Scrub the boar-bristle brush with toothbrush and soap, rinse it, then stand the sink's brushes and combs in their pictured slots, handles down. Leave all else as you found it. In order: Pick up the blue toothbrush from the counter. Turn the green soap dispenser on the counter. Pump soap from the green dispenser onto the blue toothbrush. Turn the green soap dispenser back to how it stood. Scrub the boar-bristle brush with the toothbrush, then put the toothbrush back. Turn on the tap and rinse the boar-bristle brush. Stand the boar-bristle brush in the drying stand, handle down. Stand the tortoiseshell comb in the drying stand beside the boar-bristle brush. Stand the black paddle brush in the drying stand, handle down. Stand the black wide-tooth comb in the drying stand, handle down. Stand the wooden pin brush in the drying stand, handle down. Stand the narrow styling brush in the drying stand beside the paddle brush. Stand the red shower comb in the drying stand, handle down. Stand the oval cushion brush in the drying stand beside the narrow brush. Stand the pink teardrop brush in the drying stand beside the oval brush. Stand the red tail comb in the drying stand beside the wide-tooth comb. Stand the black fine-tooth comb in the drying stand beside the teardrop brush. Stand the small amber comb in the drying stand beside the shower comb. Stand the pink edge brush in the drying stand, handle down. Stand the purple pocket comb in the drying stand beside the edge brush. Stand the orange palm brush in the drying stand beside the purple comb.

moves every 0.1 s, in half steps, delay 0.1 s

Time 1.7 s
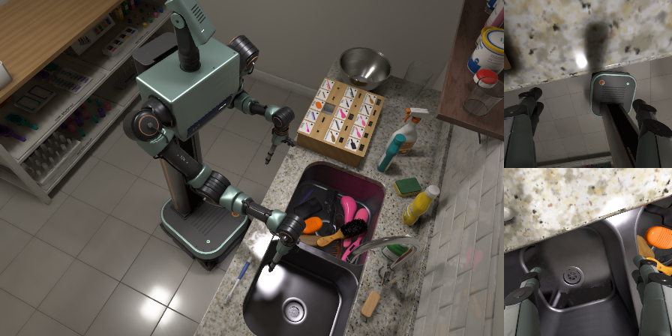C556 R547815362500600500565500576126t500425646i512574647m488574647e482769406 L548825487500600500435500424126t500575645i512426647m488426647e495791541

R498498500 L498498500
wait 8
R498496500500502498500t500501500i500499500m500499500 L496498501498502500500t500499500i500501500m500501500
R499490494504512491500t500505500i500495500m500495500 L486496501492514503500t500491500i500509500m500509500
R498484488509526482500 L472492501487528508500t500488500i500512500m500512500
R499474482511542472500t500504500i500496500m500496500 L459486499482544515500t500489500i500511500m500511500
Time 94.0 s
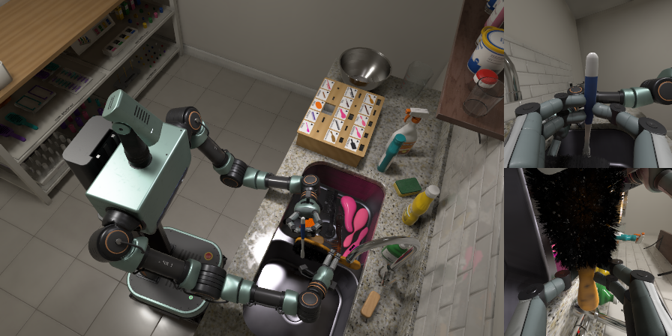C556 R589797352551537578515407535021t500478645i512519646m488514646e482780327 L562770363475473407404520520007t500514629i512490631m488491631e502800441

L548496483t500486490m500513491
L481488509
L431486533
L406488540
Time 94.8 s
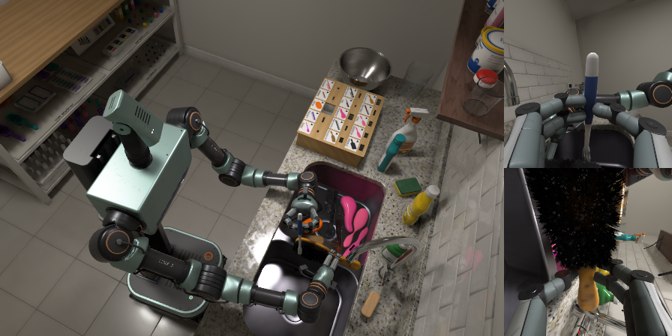C556 R589797353551537578515407535021t500478645i512519646m488514646e482780327 L557768366475473407404520520007t500514629i512490631m488491631e498803444

L594498467
L556496482
L485488509
L434486528
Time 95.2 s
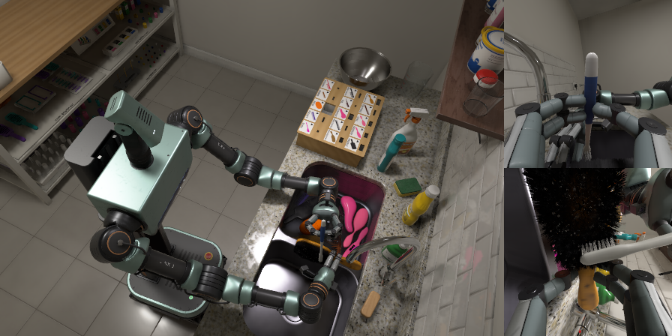C556 R590797352551537578515407535021t500478645i512519646m488514646e482780327 L575767360474472407404519521007t500514629i512490630m488491631e513790438

L440488525
hold
L498498502
hold
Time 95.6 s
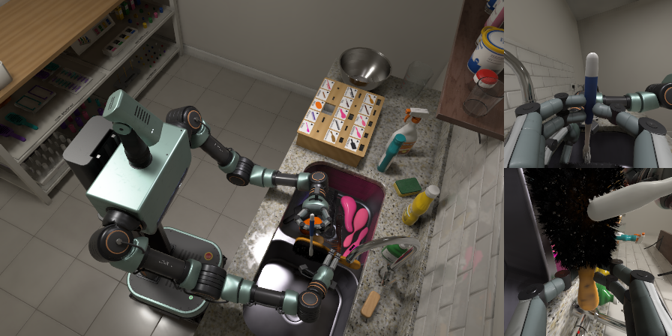C556 R589797353551537578515407535021t500478645i512519646m488514646e482780327 L565765364475473407404520520007t500514629i512490630m488491631e506798442

hold
hold
hold
L494498501
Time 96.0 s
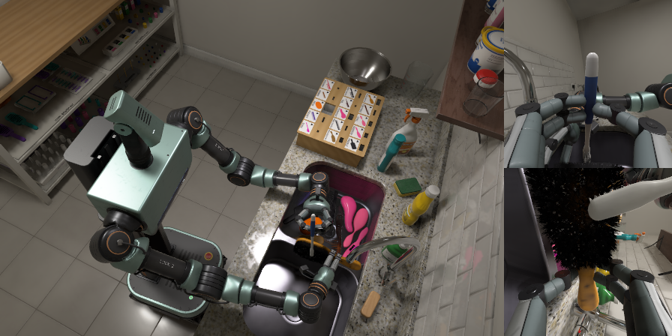C556 R589797352551537578515407535021t500478645i512519646m488514646e482780327 L566765364475473407404520520007t500514629i512490630m488491631e506797442

L496498501
hold
hold
hold
L453498519
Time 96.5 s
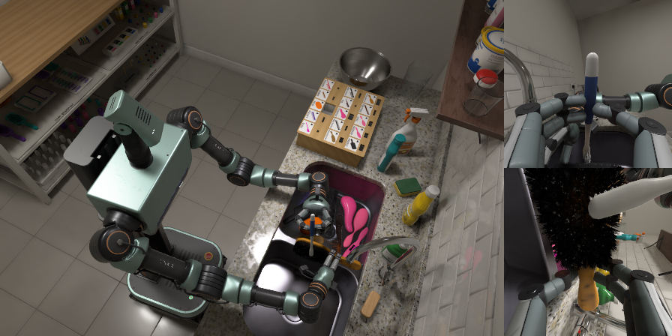C556 R589797352551537578515407535021t500478645i512519646m488514646e482780327 L566765364475473407404520520007t500514629i512490630m488491631e506798442

L424498528
L472504511
L543504482
L522508486
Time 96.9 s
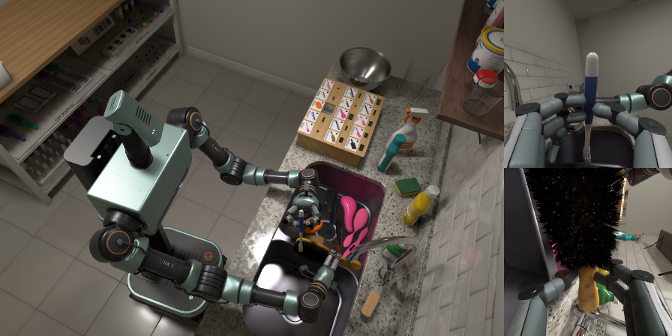C556 R589797352551537578515407535021t500478645i512519646m488514646e482780327 L557765367475473407404520520007t500514629i512490630m488491631e499803446

L453510509
L469510508
L534506486
L524508486
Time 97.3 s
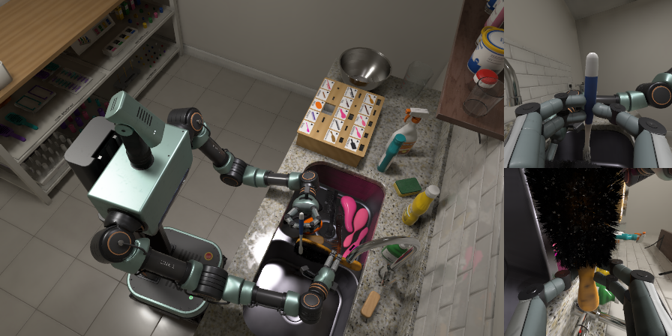C556 R589797352551537578515407535021t500478645i512519646m488514646e482780327 L558767366475473407404519520007t500514629i512490630m488491631e498803445

L459512508
L467512506
L532506484
L528504485
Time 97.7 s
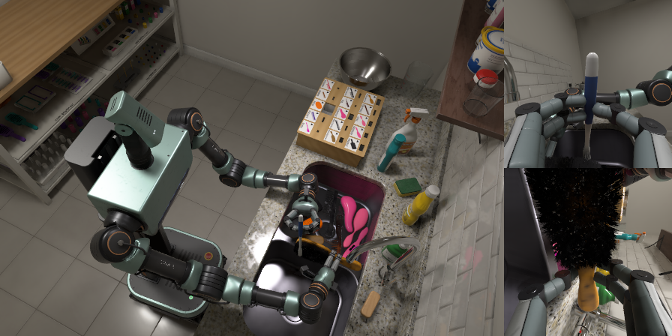C556 R589797352551537578515407535021t500478645i512519646m488514646e482780327 L557770365475473407404519520007t500514629i512490630m488491631e498804444

L461508509
L459510511502500500500
L526504487
L534502484
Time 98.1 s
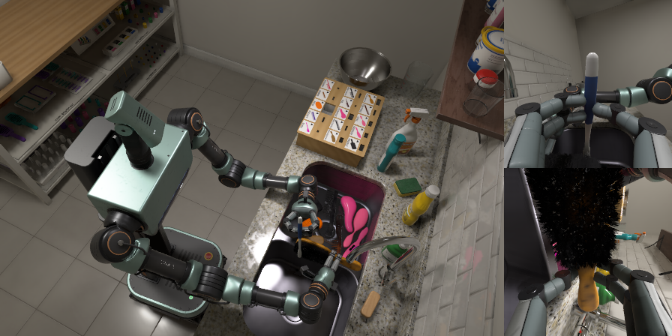C556 R589797352551537578515407535021t500478645i512519646m488514646e482780327 L557772365475473407404519520007t500514629i512490630m488491631e497804444

L467504508
L458504514
L519498494
L540494487
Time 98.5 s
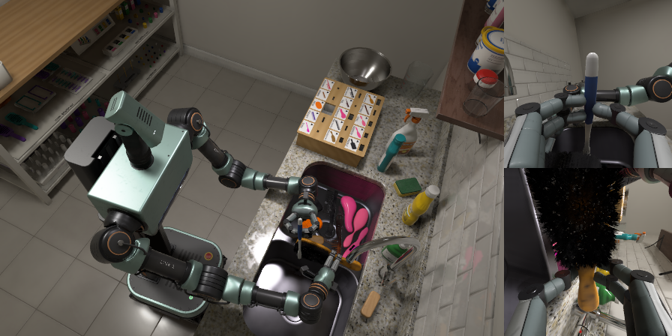C556 R590797352551537578515407535021t500478645i512519646m488514646e482780327 L556773364475473407404519520007t500514629i512490630m488491631e496804444

L481494508
L455494518i500510496m500513490
L511488502
L541484491
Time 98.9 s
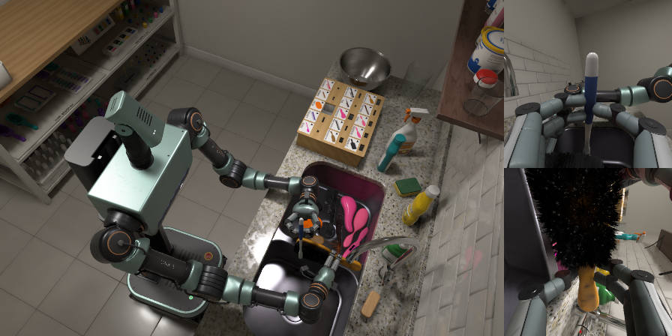C556 R590797352551537578515407535021t500478645i512519646m488514646e482780327 L557772364475473407404519520007t500514629i512490631m488491631e497804444

L493486507
L457490520
L505486505
L541482492
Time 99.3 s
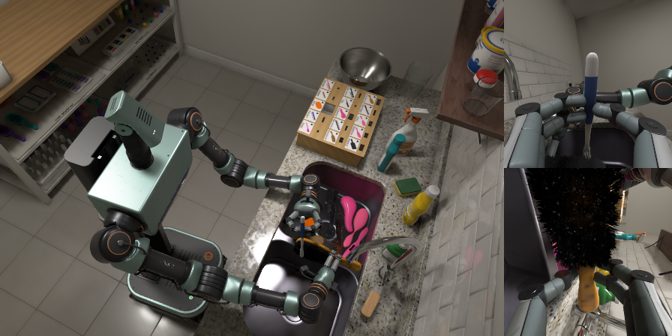C556 R590798352551537578515407535021t500478645i512519646m488514646e482780327 L558770365475473407404519520007t500514629i512490631m488491631e498803444

L497484507
L455488522
L499486508
L543484492
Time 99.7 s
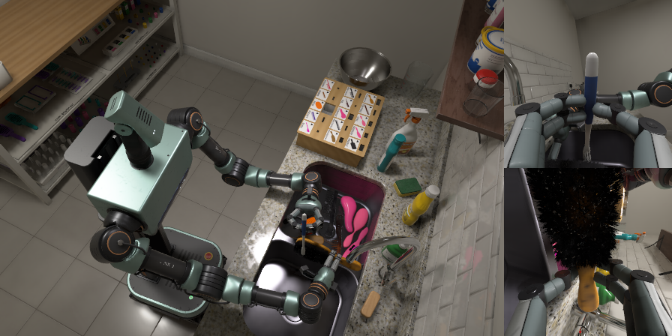C556 R590798352551537578515407535021t500478645i512519646m488514646e482780327 L558767366475473407404519520007t500514629i512490631m488491631e499803445

L502488502
L441496521
L435496524
hold
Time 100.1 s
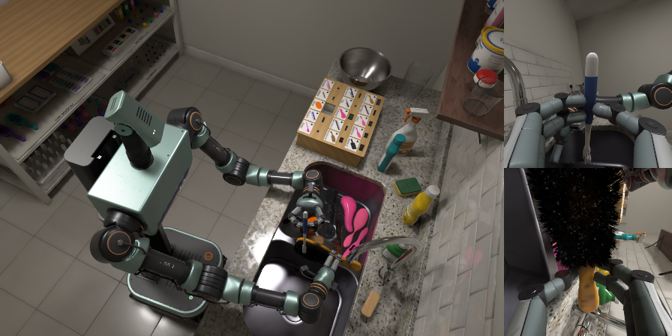C556 R590798352551537578515407535021t500478645i512519646m488514646e482780327 L558766367475473407404519521007t500514629i512490631m488491631e499803446

hold
hold
Rt500530485m500476489
hold
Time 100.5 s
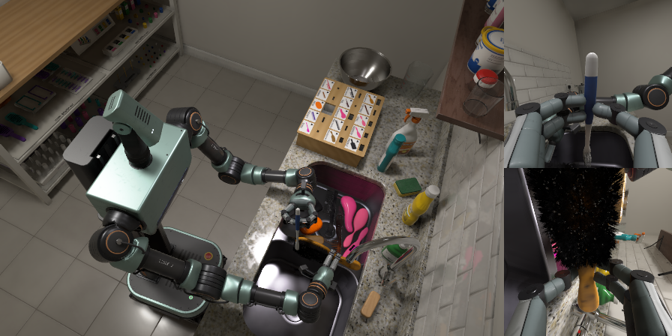C556 R589797352551537578515407535021t500478645i512519646m488514646e482780327 L554765369475473407404520520007t500514629i512490631m488491631e497804447

L498498500
hold
hold
hold
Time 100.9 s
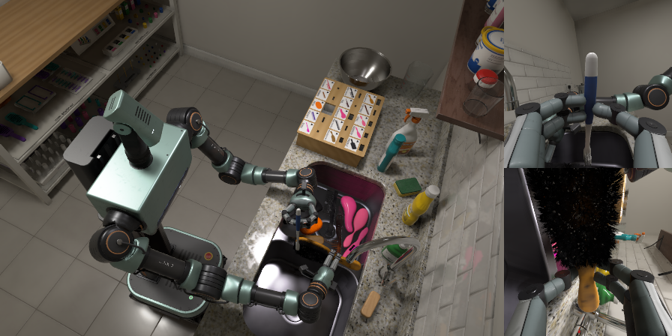C556 R589797352551537578515407535021t500478645i512519646m488514646e482780327 L555765369475473407404520521007t500514629i512490631m488491631e497804447

hold
R502500477499512504500 L494490487
R509502452497524507500 L492478477
R509496425503538514500 L496446489
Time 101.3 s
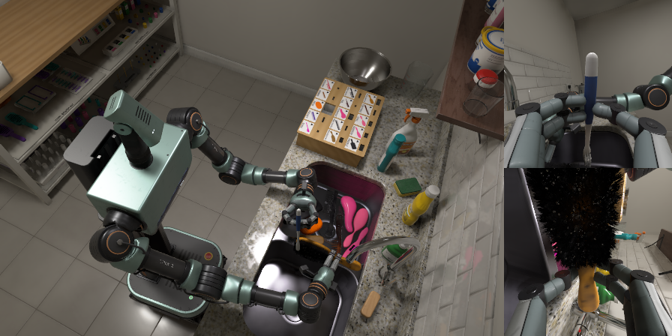C556 R590797351553538576517408535021t500479645i512519646m488514646e482781327 L555765368475473407404520521007t500514629i512490631m488491631e497804446

R501486414510546521500 L506420509501500496500
R486478425519548525500 L516434521510498476500
R475472443527546526500 L524470520518496452500
R464472458535546524500 L531500515524498433500
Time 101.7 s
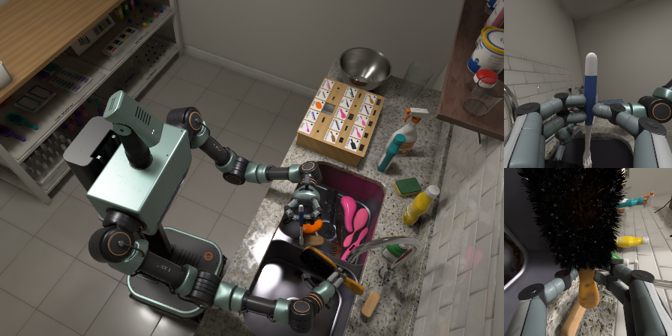C556 R590796335568542560537410521021t500479645i512519645m488515646e476787323 L556753368473477406405525521007t500514629i512490631m488491630e503800446

R455474465541544523500 L534518510527500424500
R448474473542544521500 L538530507526504422500
R443472476544542520500 L540534505524508422500
R440476481546542518500 L539538501521512425500
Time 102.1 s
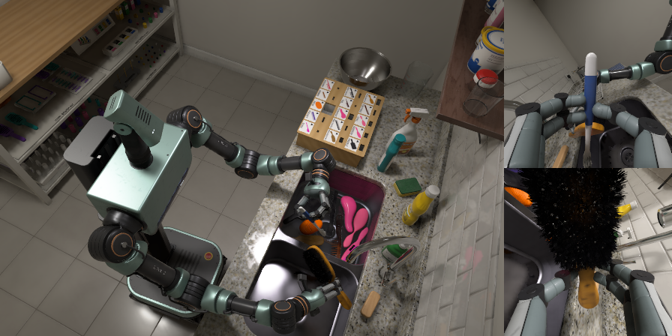C556 R582791327579539548552416483021t500479645i512519645m488515646e466796323 L563757370470508405429564528007t500514629i512490631m488491630e514790446

R438478481548542516500 L538544499517518428500
R438480481547542514500 L538548495514524430500
R440482481547538510500 L537546493511526435500
R446486483540532507500 L535546494511530437500
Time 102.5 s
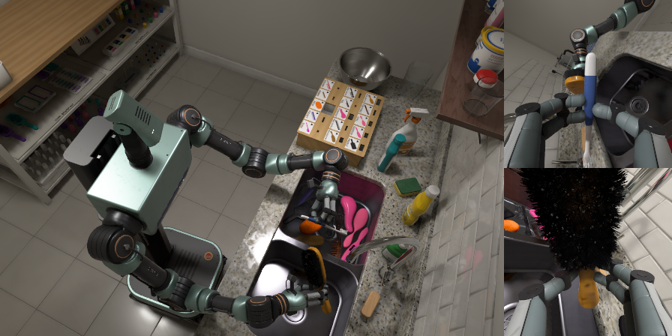C556 R570786322587535535549434443021t500479645i512519645m488515646e454805325 L572767370469534411473586543007t500514629i512490631m488491630e521781442

R459488487531526504500 L534546496511532439500
R477492494519514503500 L528540497511528447500
L518530499507520462500
L508514499504512479500
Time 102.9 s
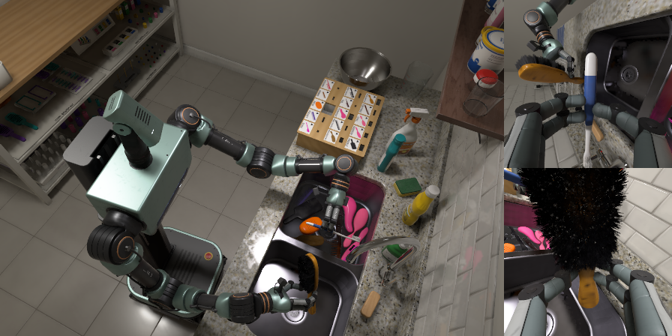C556 R562784320592531526539451422021t500479645i512519645m488515646e445809326 L579777369469553421519585549007t500514629i512490631m488491630e525773436

R498498502500500500500
hold
Lt500486491i500511495
hold
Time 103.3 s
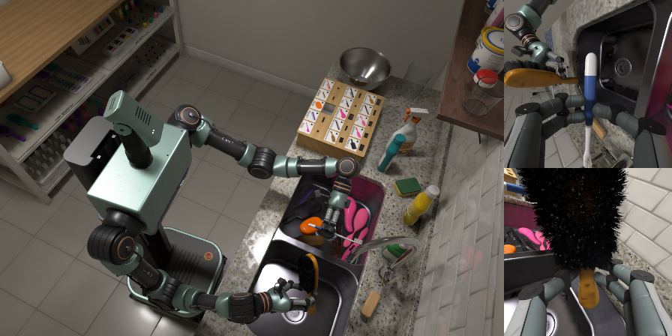C556 R562784320591531526539452421021t500479645i512519645m488515646e445809326 L581779369470557423530582549007t500514629i512490631m488491630e526771435

hold
hold
R500498500
hold
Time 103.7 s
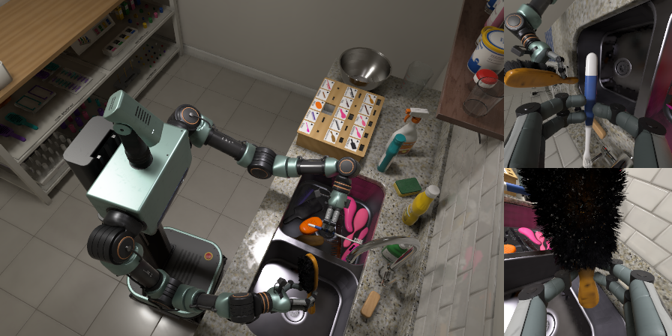C556 R562784320591531526539452421021t500479645i512519645m488515646e445809326 L581779369470557423530582549007t500515630i512490631m488491630e525771435

hold
hold
B497500497
B488501490
L496498501 B475502479
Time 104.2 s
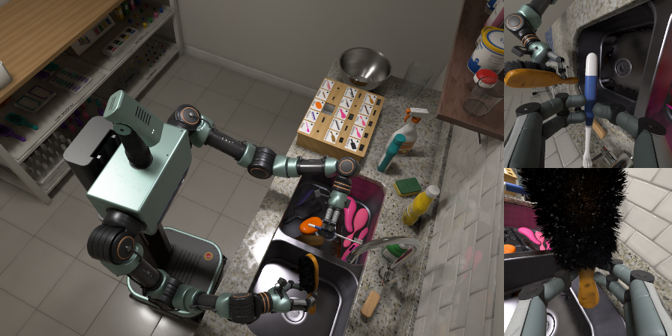C556 R562784319591531526539452421021t500479645i512519645m488515646e445809326 L581779369470557423530582549007t500515630i512490631m488491630e525771435

B462503469
B450503459
L488492502500500498500 B441504451
B436505446
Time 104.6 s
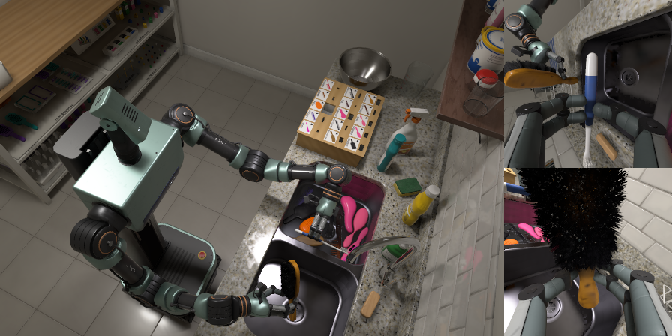C556 R543785314593531518532452418021t500479645i512519645m488515646e425809330 L565780361464557426533582547007t500515630i512490631m488491630e515772432

B433506444
B434506445
B438506448
Lm500512492 B444505452
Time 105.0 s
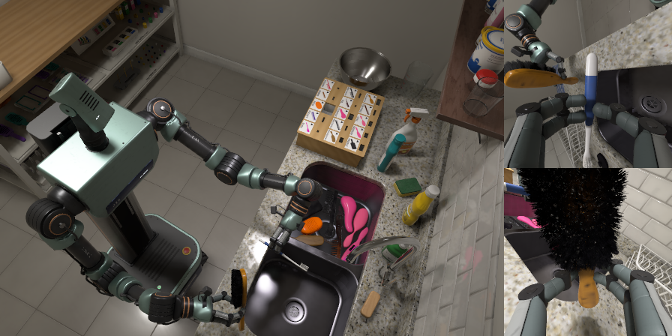C556 R502784307595531503519452414021t500479645i512519645m488515646e390809341 L531779351453557433541582541007t500515630i512490631m488491630e494772428

B453504459
Ri500479492 B463503467
B476502479
B489500490
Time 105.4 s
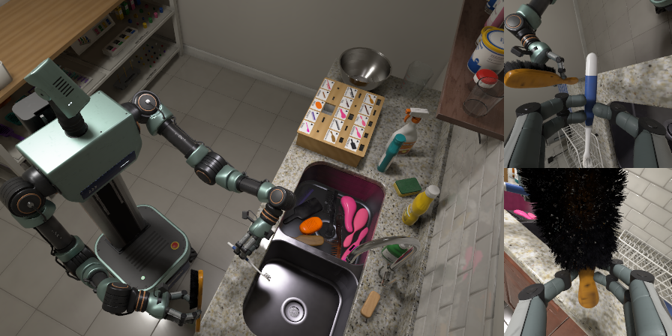C556 R471784307595531492508452413021t500479645i512519645m488515646e364809354 L506779347445557439545582535007t500515630i512490631m488491630e478771428

hold
hold
hold
L495494505
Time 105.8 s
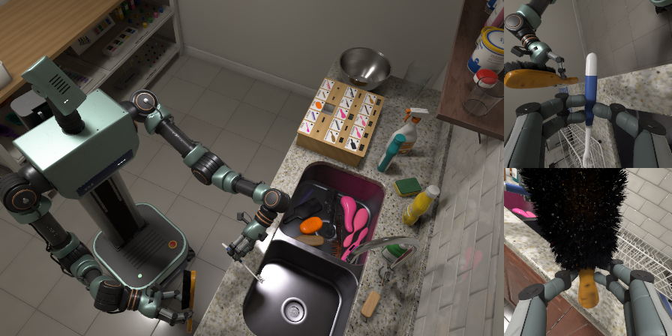C556 R468785306594531490507452413021t500479645i512519646m488515646e361809356 L503779345444557440546582535007t500515630i512490631m488491630e476771427

hold
hold
hold
hold
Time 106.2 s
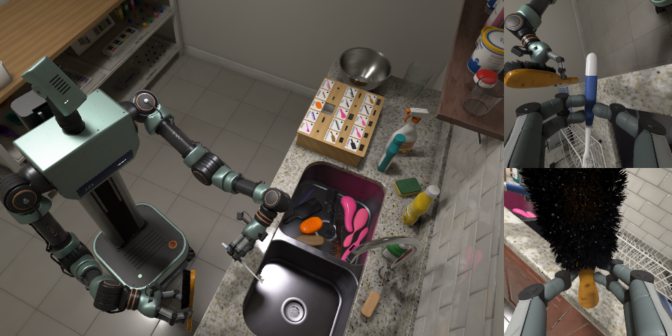C556 R467784307595531490507452413021t500479645i512519646m488515646e361809356 L503779346444557440546582535007t500515630i512490631m488491630e476771428

hold
R498496502
R490496500504506497500 L496502503501504494500
R478498492513516494500 L500512500501512482500
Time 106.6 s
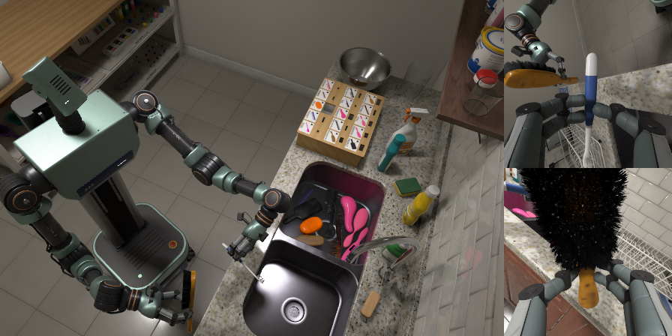C556 R468784307595531490507452413021t500479645i512519646m488515646e361809356 L503779346444557440546582535007t500515630i512490631m488491630e476771428

R462502481524530487500 L501522496502522465500
R446502471533542482500 L503532491503532451500
R435502467540548476500 L504538491506540444500
R431502466540548472500 L505540493510544443500
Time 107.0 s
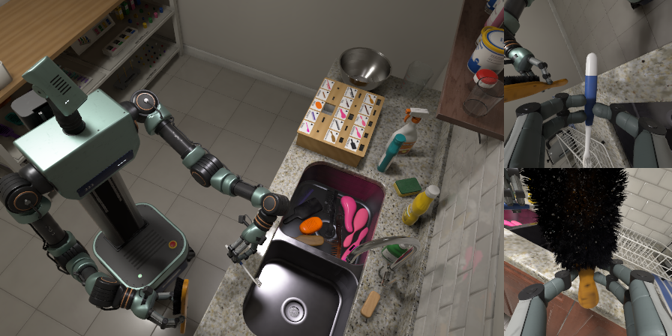C556 R461785303594526476486466407021t500479645i512519646m488515646e353812359 L504784345450569448567569527007t500515630i512490631m488491630e475769424

R433502467539546470500 L505538495510546445500
R433504467537544469500 L506538497513552447500t500486490i500511494m500511493
R435504467535540467500 L506534501515554450500
R435506469533538468500 L504532501518554452500
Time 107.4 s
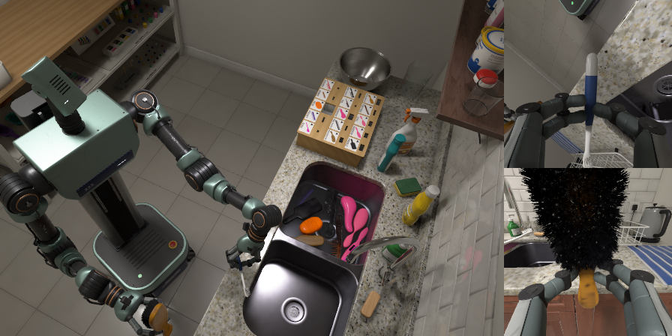C556 R447785295586517453452498412021t500479645i512519646m488515646e341814365 L506793344466588467593537503007t500515630i512490631m488491630e470764416

R442506474527532469500 L503530504520556456500
R454504480522524474500 L503528506523558457500
R469502487513516481500 L503532506522552463500
R485498495506508491500 L503544506518540474500
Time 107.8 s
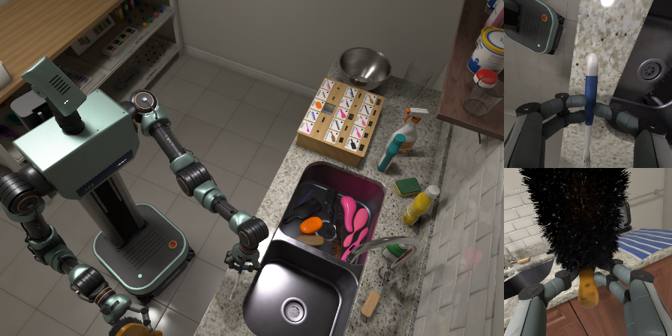C556 R435787289577510437437526427021t500479645i512519646m488515646e330814368 L507800344488599489594508468007t500515630i512491630m488491630e464762410

L503554506512526486500
L501558504505512493500
L499550504
L499532504
